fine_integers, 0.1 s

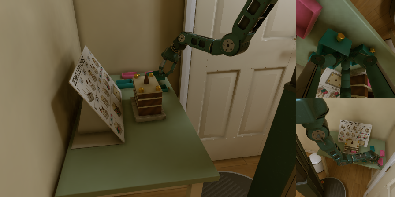R 555 111 865, 9 41 -91, -98 21 0, 0, tips 0 -10 152, 5 3 151, -5 3 150. Base. Camera -321 776 1331, 73 -48 -49, -55 -83 -1
55462,11053,86529,-17450,21611,3875,0,0,-1010,15216,501,289,15113,-543,313,15005,0,0,0

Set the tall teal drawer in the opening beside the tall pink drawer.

54519,9819,89154,-17179,21789,3804,4360,0,2353,12762,-2959,-1709,11413,2847,-1665,11539,-7,0,-2
